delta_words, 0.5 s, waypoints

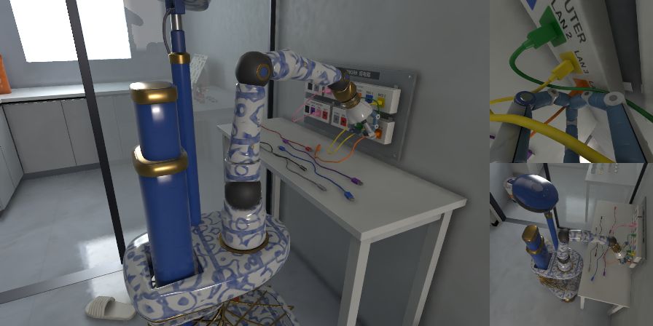R 446 327 1026, 61 78 15, 67 -40 -62, 1, tips 0 -10 133, 5 3 130, -8 6 133. Base. Camera 443, 0 39 92, 100 1 0

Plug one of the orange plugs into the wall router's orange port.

R left 46 up 4 near 19 tipnear 1 tipleft 2 open 16t500494500i511507504m495502500
